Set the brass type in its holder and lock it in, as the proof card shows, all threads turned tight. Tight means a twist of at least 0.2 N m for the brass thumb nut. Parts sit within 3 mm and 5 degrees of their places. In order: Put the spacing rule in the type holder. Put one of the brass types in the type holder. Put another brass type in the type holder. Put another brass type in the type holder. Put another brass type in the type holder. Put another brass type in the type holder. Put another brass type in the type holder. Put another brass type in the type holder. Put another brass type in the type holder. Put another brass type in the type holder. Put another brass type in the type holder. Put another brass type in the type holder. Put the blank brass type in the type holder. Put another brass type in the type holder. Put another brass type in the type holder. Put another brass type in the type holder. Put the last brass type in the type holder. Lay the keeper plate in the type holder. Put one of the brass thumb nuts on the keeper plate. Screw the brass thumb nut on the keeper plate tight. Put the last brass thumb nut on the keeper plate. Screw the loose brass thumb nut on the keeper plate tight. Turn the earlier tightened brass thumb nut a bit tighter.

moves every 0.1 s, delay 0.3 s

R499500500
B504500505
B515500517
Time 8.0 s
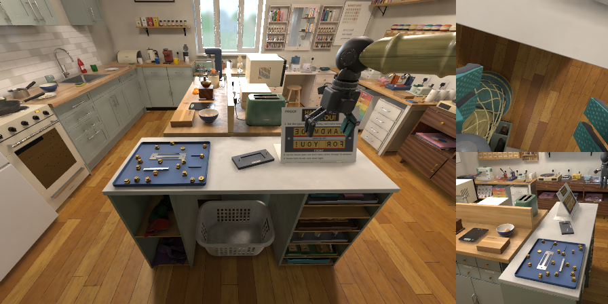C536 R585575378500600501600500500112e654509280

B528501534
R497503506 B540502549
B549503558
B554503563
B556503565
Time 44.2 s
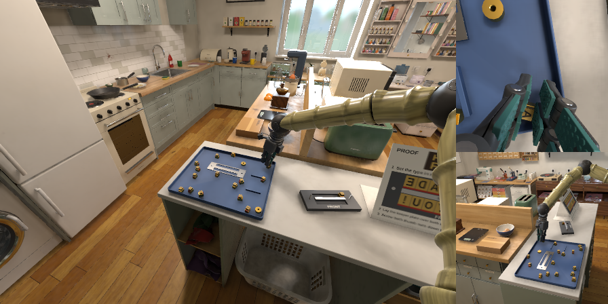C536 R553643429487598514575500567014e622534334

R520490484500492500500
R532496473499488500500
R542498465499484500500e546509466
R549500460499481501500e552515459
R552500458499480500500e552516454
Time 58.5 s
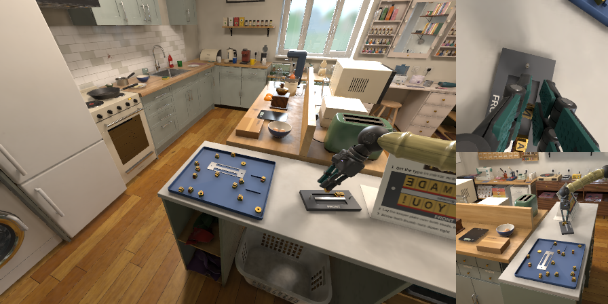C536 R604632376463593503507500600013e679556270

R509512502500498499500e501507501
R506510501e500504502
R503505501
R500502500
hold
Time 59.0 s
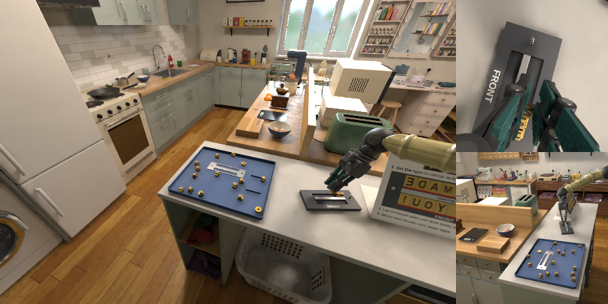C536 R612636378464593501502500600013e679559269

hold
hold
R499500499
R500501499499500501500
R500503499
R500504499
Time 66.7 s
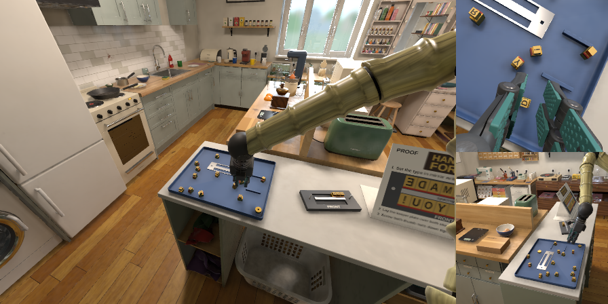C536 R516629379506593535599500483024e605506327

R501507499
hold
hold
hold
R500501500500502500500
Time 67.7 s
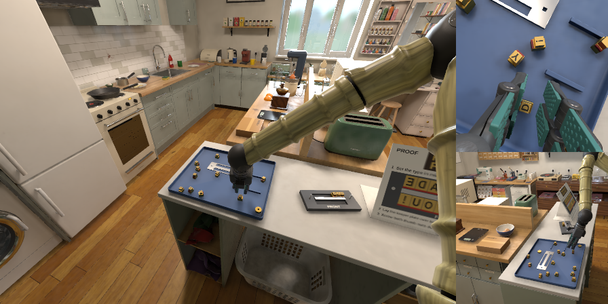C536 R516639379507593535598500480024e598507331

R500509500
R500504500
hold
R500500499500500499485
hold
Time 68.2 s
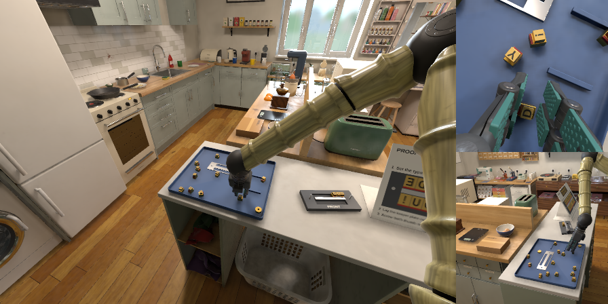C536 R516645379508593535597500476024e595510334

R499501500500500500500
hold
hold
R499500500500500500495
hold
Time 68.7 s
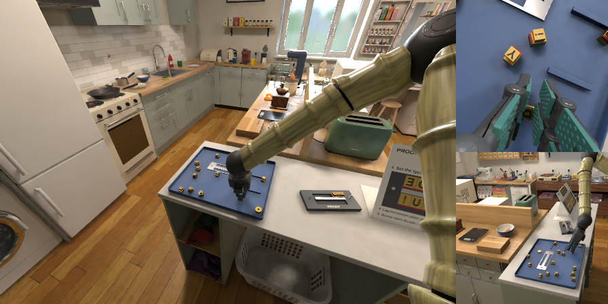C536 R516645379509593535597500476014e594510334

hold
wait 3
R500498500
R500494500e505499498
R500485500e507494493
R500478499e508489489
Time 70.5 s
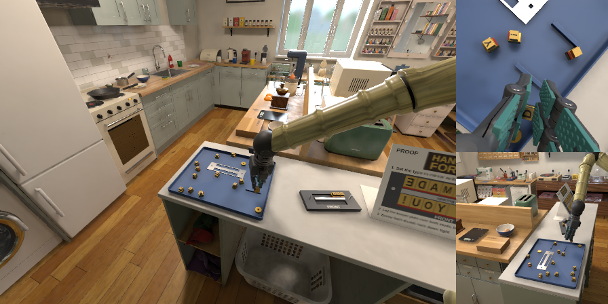C536 R534633381497597525599500512014e621510320

R554501499499468499500e549530465
R555500498500468500500e547532461
R556499497501468501500e545536458
R555498497502469502500e541535457
R551498497502471503500e534534461
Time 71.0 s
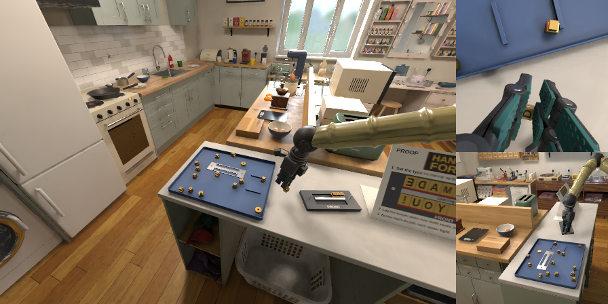C536 R563633380487598515576500565014e651526303

R546499498502474504500e528532465
R540499498502477504500e522528470
R534498498502481504500e516522476
R529498498501484504500e511519483
R523500499501487504500
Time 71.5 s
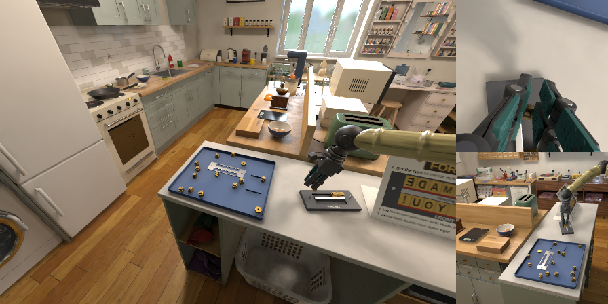C536 R591633379475596509533500595014e672545281

R519503500500490503500
R515507500500492502500
R510511499500494502500
R507511499500496501500
R504507500500498501500
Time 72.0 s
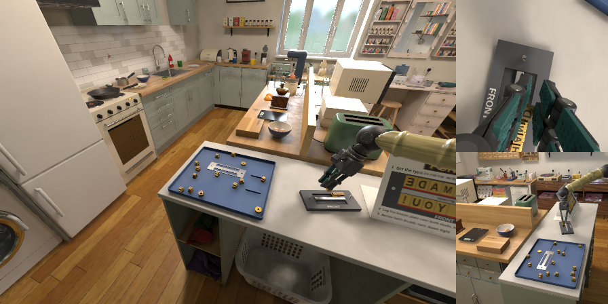C536 R605633378466594503507500600014e678555272

R501503500
hold
hold
hold
hold
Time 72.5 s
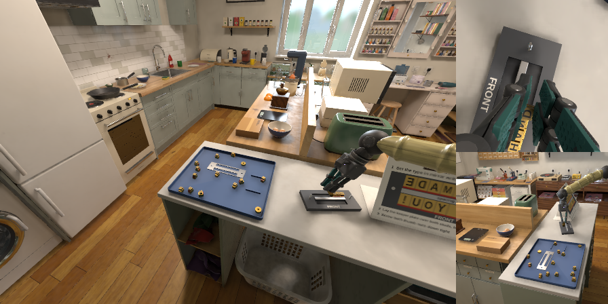C536 R608638378464593501502500600014e678557271

R499500500
R500501499501499500500
R500503499
R500504499
R500505499
R500504499
R501503499
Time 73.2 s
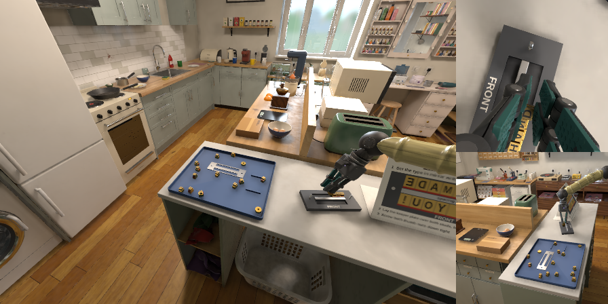C536 R609639378464593501501499600014e679558271

R501503498
R501503498
hold
R500501500
R500503500
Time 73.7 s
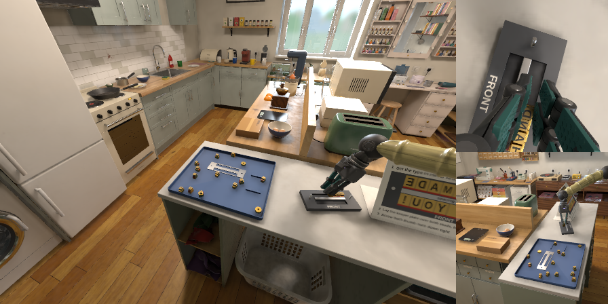C536 R609641377464593501501499600014e679559271

R501504500
R501504501
R500504501
hold
R500502500
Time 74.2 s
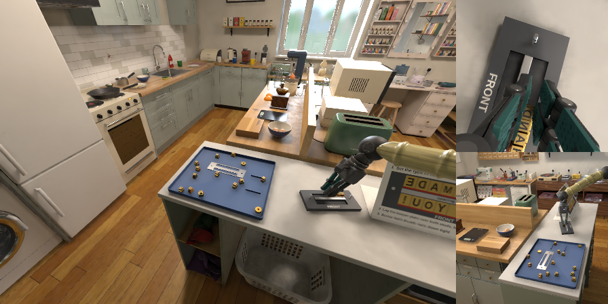C536 R610643377464593501501499600014e679559271

hold
hold
R500500499500500500510
hold
hold
hold
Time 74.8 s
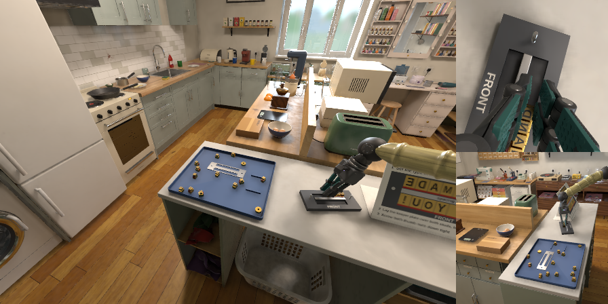C536 R610644377464593502501499600014e679559271

hold
R499497500
R499495500499500500500
R499488500
R498481501
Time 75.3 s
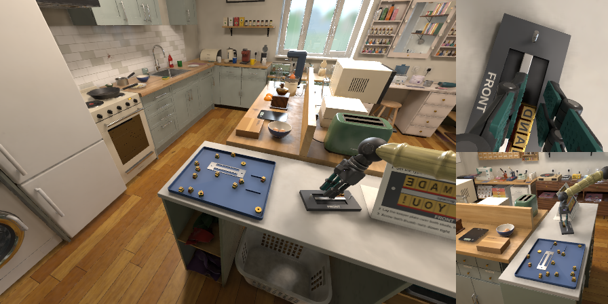C536 R610644377464593502501499600024e679559271

R494479502500499500500
R488482504500497500500
R475489508500495499500e491488519
R462495513500493499500e484484533
R449499517500490500500e477480544
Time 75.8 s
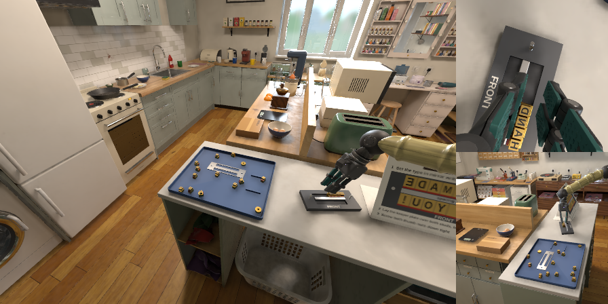C536 R608636378464593500500500600024e678557271

R440499520500488500500e470479552
R436500521500487500500
R436500521500487501500
R435500521500487501500e459489553
R435500522501487500500e457492551
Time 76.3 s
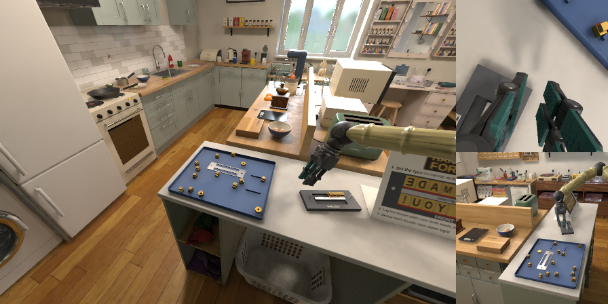C536 R584634386465594494483500599024e668548290

R435500522501487500500e454495550
R435499522500487501500e452498547
R434500522500487501500e449501545
R436500522501487501500e448502541
R436500522501487501500e446505539
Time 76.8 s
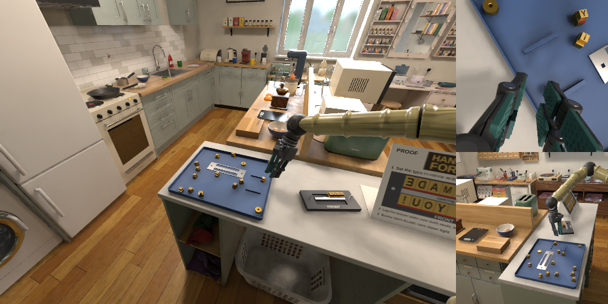C536 R549635398468594485459501591024e645542319

R436499522501487500500e443508537
R436500522501487500500e441510534
R436500522501487500500e439511531
R437500522501487501500
R439500522501487501500
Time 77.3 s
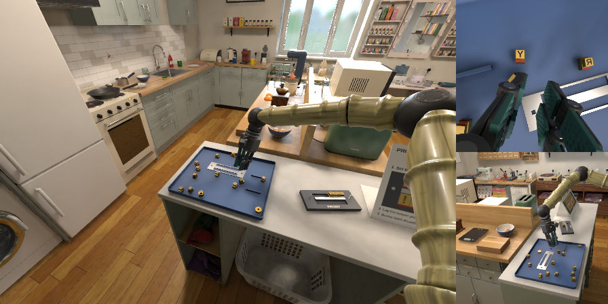C536 R515634410472593477438501578024e615543342

R443501520501488500500
R449500518501490500500e442515515
R456499516501491500500e450516510
R463500514501492500500
R469500512501494500500
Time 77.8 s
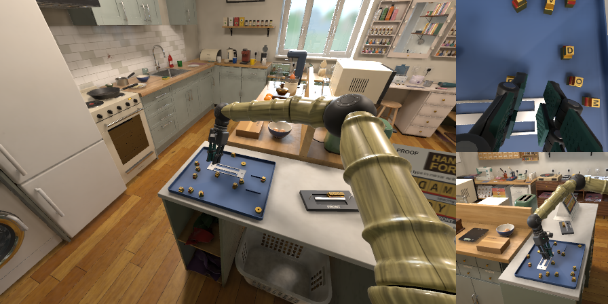C536 R482635422478593471421501561024e581551356

R473500510501495500500
R478500508501496500500
R483501507501497500500
R487505505500497500500
R490508503
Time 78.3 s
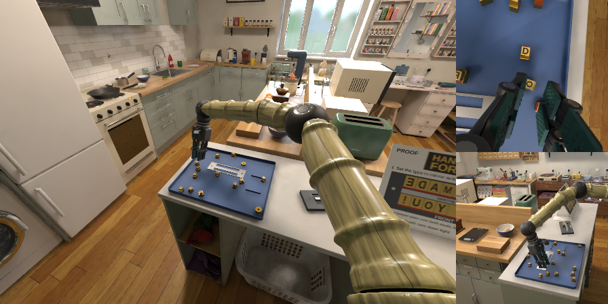C536 R464635429482593469414500551024e556558360

R493508502500499500500
R496505502501499500500
R499503501
hold
R500500500
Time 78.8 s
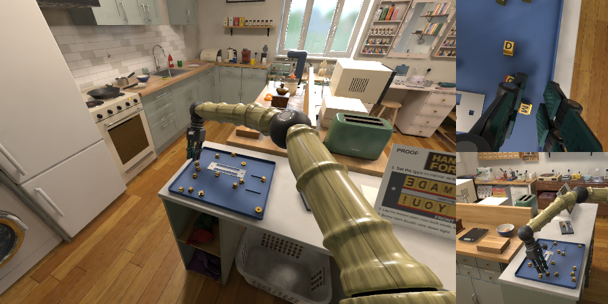C536 R458638431484593468412501547024e546562360

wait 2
R500500499
R501502499
R502506500500501501500
R503510500
R502512500
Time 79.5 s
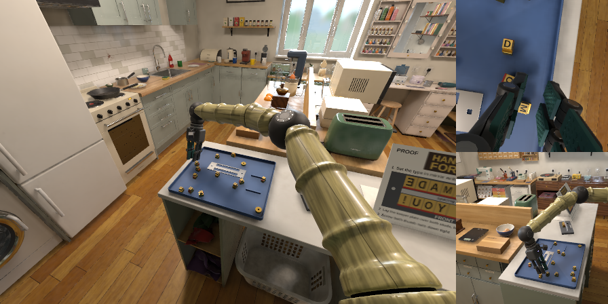C536 R458638431484594469412500547024e545563360

R500512499
R499509499
R500505500
R500501500
hold
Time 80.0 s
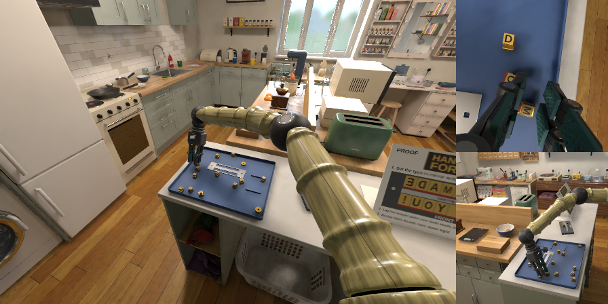C536 R459643431482593469412499548024e547565361

R500499500500500500485
R500500500
hold
hold
hold
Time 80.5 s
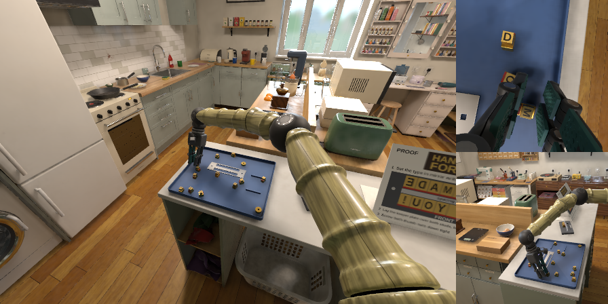C536 R459645431483593469412499548017e547566361

R500501500500500500495
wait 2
R500498500
R500495500e502502501
R500487500
R500479499
R501474499
R503475498500501499500
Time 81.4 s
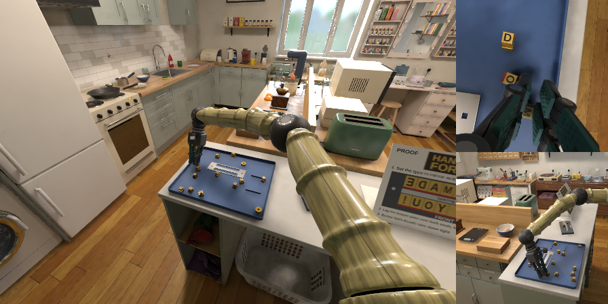C536 R459643431483593469412500548013e547566361

R510482496499503500500
R520489493499504500500
R534495488500507500500
R545497484500510500500e561483494
R554499480499512500500
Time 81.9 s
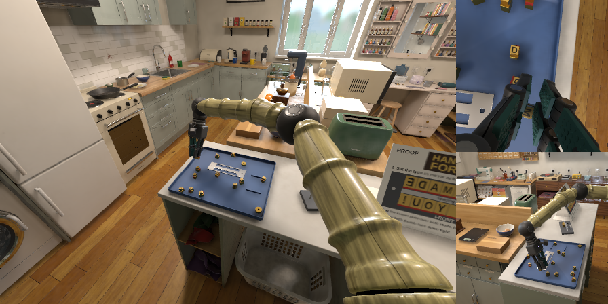C536 R462632430482593469413500550013e551559360

R559500478499512500500
R560500478499512500500e569484481
R561499478499513500500e568488478
R561499478499513500500
R561500478499513500500
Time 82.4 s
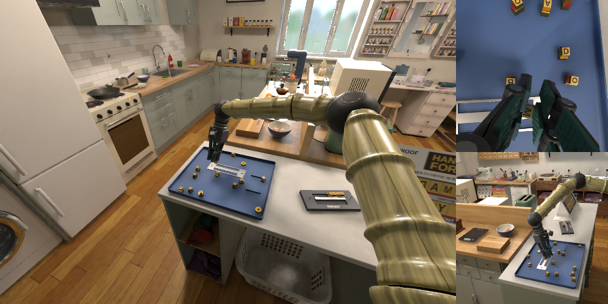C536 R488631420476594474425500566013e582549355

R561499478499513500500e559489468
R561499478499513499500e557493466
R561499478500513499500e556495463
R561500478500513500500
R562500478499513500500
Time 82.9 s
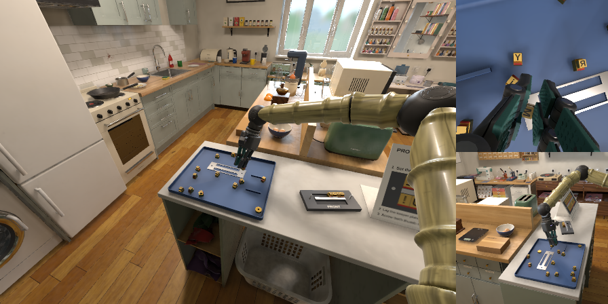C536 R521631408470593480443499582013e616542341

R561500478499512499500e548500456
R561499479499512499500e546505455
R560499479499513499500e544507453
R559499480499513500500
R556500480500512500500
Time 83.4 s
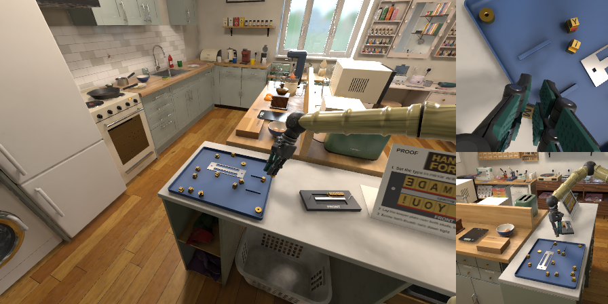C536 R554632396466593488465499594013e645540319

R550500482500510499500
R544500485499509499500
R538499488499508499500e521514467
R533499489500507499500
R528499490500506499500
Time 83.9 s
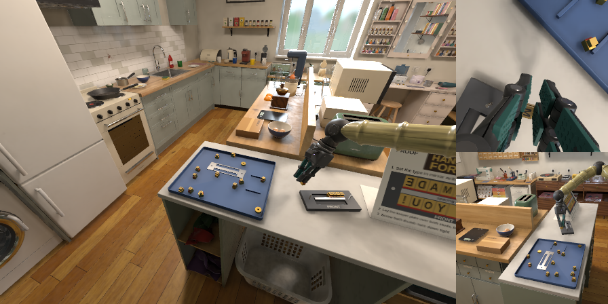C536 R583632385464593496486499599013e666545293

R523500492499505499500
R519502494499504499500
R515505495500503499500
R511509496500502500500
R508512497500502500500
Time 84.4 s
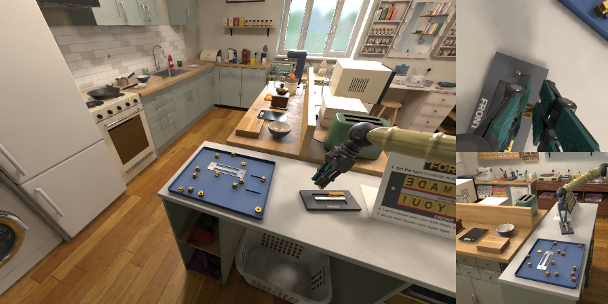C536 R599632380464593499498500600013e675552278

R505510498
R502505498
R501501499
hold
hold
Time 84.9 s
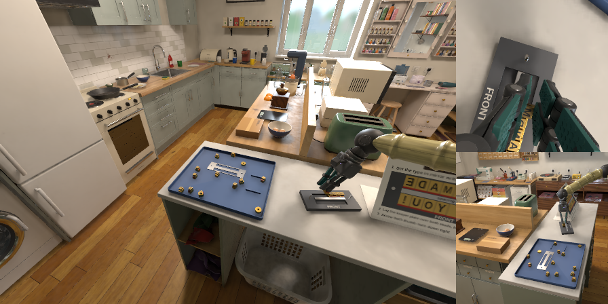C536 R604637378464593500502500600013e677555273

hold
R499501499
R500502499
R501503500501500501500
R501504500
R500505499
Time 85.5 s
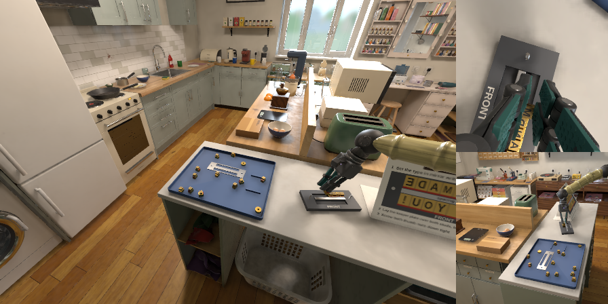C536 R605637378464593500502500600013e677555273

R500504499
R500504498
R500503498
R501502498
R501501499
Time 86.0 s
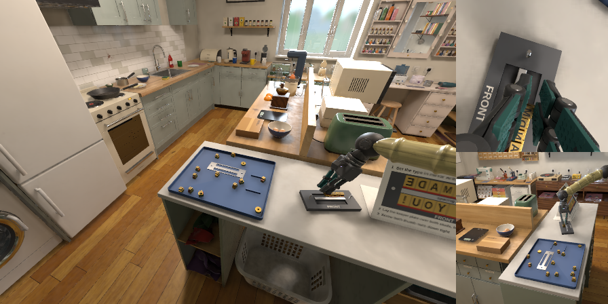C536 R605640377463593501502499600013e678557272

R500502500
R500503500
R500504500
R501504501
R500503501
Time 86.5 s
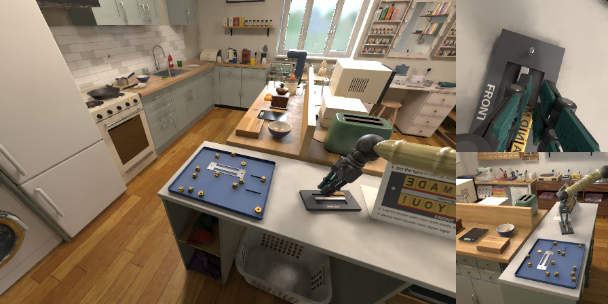C536 R606641377463593501502499600013e678557272

R500503500
R500502500500500499500
hold
hold
R500500500
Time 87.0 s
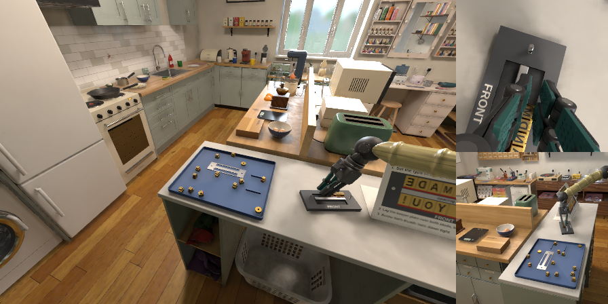C536 R606643377463593501502499600013e678557273

hold
hold
hold
R500500500500500500510
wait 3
R499498499
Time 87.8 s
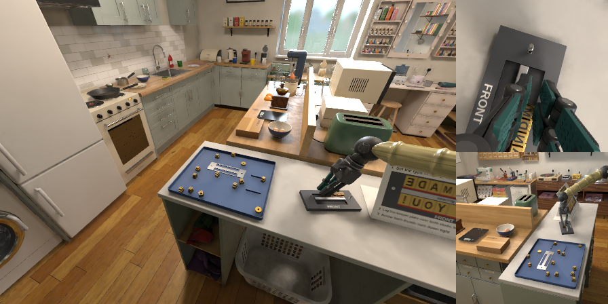C536 R606643377463593501502500600014e678557273

R499496499
R500492500
R499485500
R496481500
R491482500500501500500
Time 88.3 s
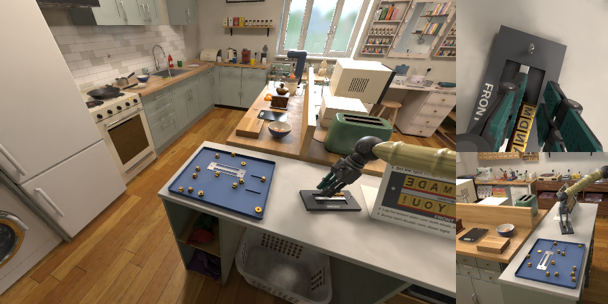C536 R606643377463593501502500600024e678557273

R481487502499502500500
R466493503499503499500
R452498503500505499500e487483524
R440500503500506500500e482481531
R434499504500506500500e477478537
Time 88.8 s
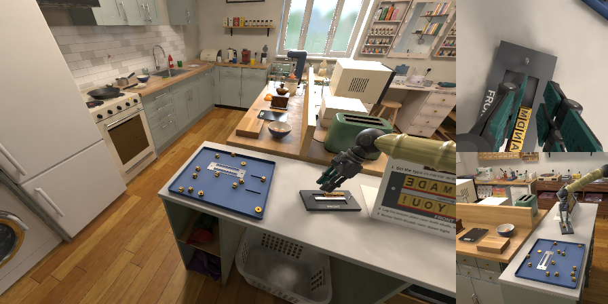C536 R602635378463593501503500600024e677554273

R431499505500506500500
R430500505501507501500
R430499504501507501500e463473542
R430499504500507500500e458475544
R430500505500507500500e453476544
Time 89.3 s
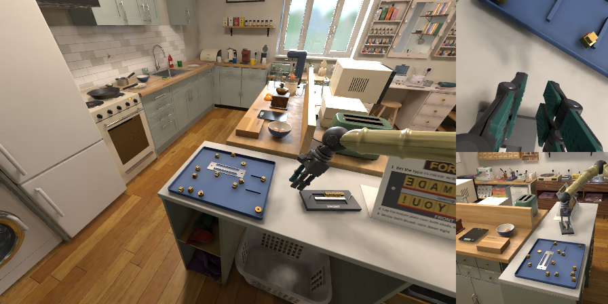C536 R571634380465594504513500599024e665542292

R431500505501507501500e449476541
R431499504501506501500e445476539
R430499504501506501500e440477538
R430500505500507501500e437479534
R431500505500507500500e434481531
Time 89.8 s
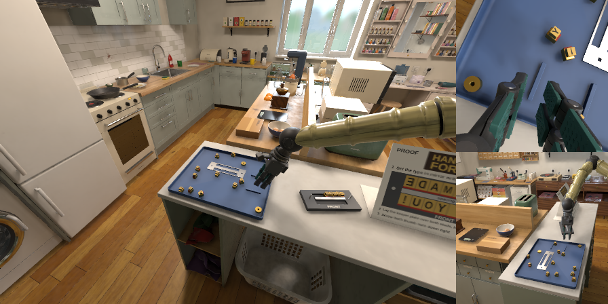C536 R534635383466594509526500596024e641527315

R432499505501507500500e433483527
R434498505501506501500
R441499505501506501500
R447500504500505501500e445491513
R454499503500504500500e454495510
